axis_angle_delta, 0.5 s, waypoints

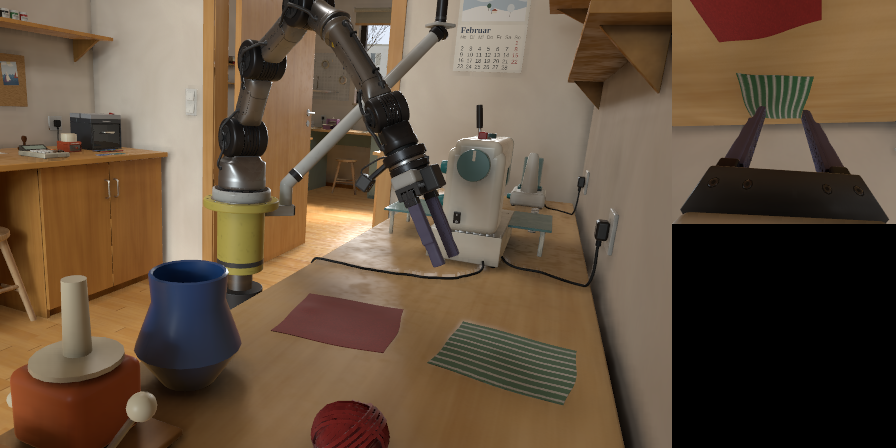R 547 201 131, 38 30 -87, -58 81 2, 53. Camera 1186 -254 341, -90 38 -22, 38 92 6

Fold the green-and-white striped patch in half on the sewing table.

position: 2.5 0.0 -6.9; rotation: 0.14 -0.76 0.64 3.7
